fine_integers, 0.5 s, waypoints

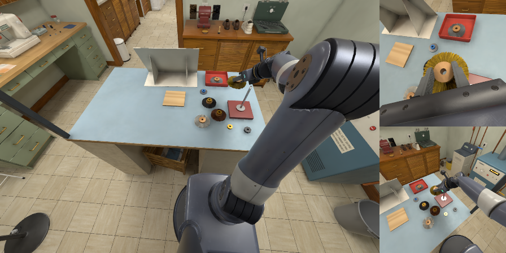R 613 -59 1079, 61 36 -71, 51 -86 -1, 38. Base. Head 4 56. Camera 12 158 1492, 56 4 -83, 7 -100 0
61282,-5888,107937,-26296,-7088,-10893,3770,0,0,0,682,9776

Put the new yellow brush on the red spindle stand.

59784,-13742,108700,-27069,-5347,-11225,2785,7,1,0,670,9756
